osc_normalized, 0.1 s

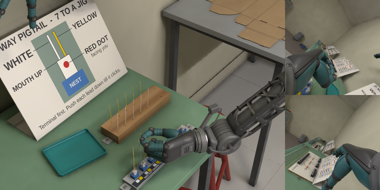R 517 -79 404, 40 7 -91, 90 15 41, 96, tips 15 -12 123, 21 106 124, 4 106 125, -13 107 122. L 347 184 133, 50 -87 -1, -86 -49 -13, 0, tips 18 -40 106, 19 -51 108, 7 -44 66, -10 -42 59. Base. Camera 830 818 941, -47 -61 -64, -79 62 -1

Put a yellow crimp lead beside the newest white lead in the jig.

[0.000, 0.000, 0.000, 0.000, 0.000, 0.000, -1.00, 0.000, 0.000, 0.000, 0.000, 0.000, 0.000, 0.000, 0.000, 0.000, 0.000, 0.000, 0.000, 0.010, 0.008, -0.005, 0.000, 0.000, 0.000, 1.00, 0.000, 0.000, 0.000, 0.000, 0.000, 0.000, 0.000, 0.000, 0.000, 0.000, 0.000, 0.000, 0.000, 0.000, 0.000]
